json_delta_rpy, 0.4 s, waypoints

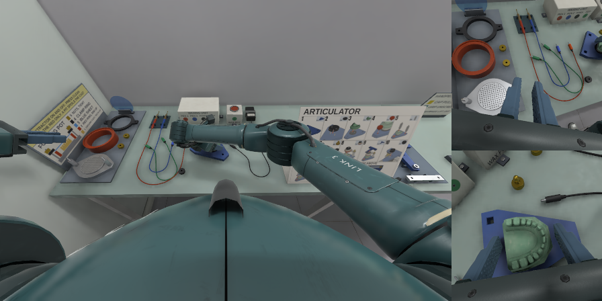R 528 57 52, 48 -38 -79, -63 -77 -1, 76. L 392 474 232, 64 -29 -71, -42 -91 0, 17. Base. Head 0 52. Camera 104 0 543, 62 0 -79, 0 -100 0

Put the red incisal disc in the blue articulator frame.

{"right": {"position": {"x": 0.9, "y": -1.9, "z": 20.2}}, "base": {"forward": 0.1, "left": -0.3, "turn_left": 0.0}}
